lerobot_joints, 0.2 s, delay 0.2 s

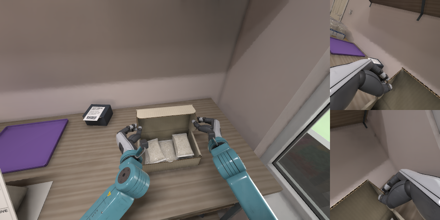R joints 8 14 -18 119 -21 -44 113, 553 -165 176, 75 60 -28, 62 -78 2, 2, tips 16 39 123, 19 56 127, 4 56 125. L joints 17 9 -45 113 -52 -71 139, 530 74 174, 86 -43 -27, -44 -90 -1, 2, tips 17 -41 124, 22 -58 127, 4 -58 127. Torso joints 318. Base. Head -4 40. Camera 148 -7 584, 76 -6 -64, -7 -100 0
{"right_j1.pos": 7.8, "right_j2.pos": 14.3, "right_j3.pos": -18.0, "right_j4.pos": 118.8, "right_j5.pos": -20.5, "right_j6.pos": -43.8, "right_j7.pos": 112.5, "right_grip.pos": 2, "right_thumb_x.pos": 15.6, "right_thumb_y.pos": 39.3, "right_thumb_z.pos": 123.0, "right_index_x.pos": 19.2, "right_index_y.pos": 56.5, "right_index_z.pos": 127.2, "right_middle_x.pos": 4.2, "right_middle_y.pos": 55.8, "right_middle_z.pos": 125.3, "left_j1.pos": 17.4, "left_j2.pos": 8.7, "left_j3.pos": -45.3, "left_j4.pos": 112.9, "left_j5.pos": -51.5, "left_j6.pos": -70.5, "left_j7.pos": 139.3, "left_grip.pos": 3, "left_thumb_x.pos": 16.9, "left_thumb_y.pos": -40.6, "left_thumb_z.pos": 123.8, "left_index_x.pos": 22.0, "left_index_y.pos": -58.4, "left_index_z.pos": 127.2, "left_middle_x.pos": 4.0, "left_middle_y.pos": -57.5, "left_middle_z.pos": 126.6, "t1.pos": 318.1, "forward.pos": 0.0, "left.pos": 0.0, "turn_left.pos": 0.0, "pan.pos": -4.3, "tilt.pos": 39.9}

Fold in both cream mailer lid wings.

{"right_j1.pos": 8.0, "right_j2.pos": 12.9, "right_j3.pos": -21.0, "right_j4.pos": 118.8, "right_j5.pos": -23.6, "right_j6.pos": -45.7, "right_j7.pos": 114.6, "right_grip.pos": 0, "right_thumb_x.pos": 17.4, "right_thumb_y.pos": 56.7, "right_thumb_z.pos": 116.1, "right_index_x.pos": 19.1, "right_index_y.pos": 33.4, "right_index_z.pos": 118.8, "right_middle_x.pos": 4.6, "right_middle_y.pos": 47.3, "right_middle_z.pos": 121.5, "left_j1.pos": 18.2, "left_j2.pos": 9.1, "left_j3.pos": -45.6, "left_j4.pos": 112.6, "left_j5.pos": -48.8, "left_j6.pos": -68.6, "left_j7.pos": 138.6, "left_grip.pos": 0, "left_thumb_x.pos": 17.8, "left_thumb_y.pos": -60.3, "left_thumb_z.pos": 115.3, "left_index_x.pos": 19.8, "left_index_y.pos": -37.8, "left_index_z.pos": 119.0, "left_middle_x.pos": 4.7, "left_middle_y.pos": -45.6, "left_middle_z.pos": 120.9, "t1.pos": 317.4, "forward.pos": -0.1, "left.pos": -0.1, "turn_left.pos": 0.0, "pan.pos": -4.3, "tilt.pos": 39.9}
